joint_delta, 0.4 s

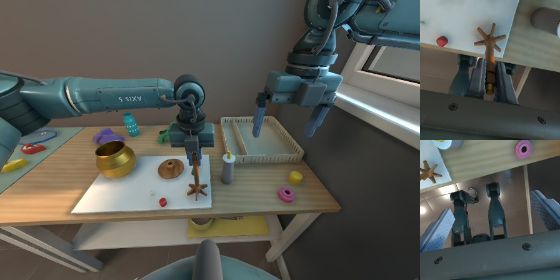R joints 130 43 -100 108 -58 98 -116, 381 -169 318, 0 0 -100, 0 -100 0, 110. L joints 105 23 -95 101 -77 88 -102, 418 41 187, 1 0 -100, 0 -100 0, 14. Torso joints 351. Base. Camera 117 -1 493, 80 -1 -60, -1 -100 0

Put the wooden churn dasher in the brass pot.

L553568540464551582412487 B500500500
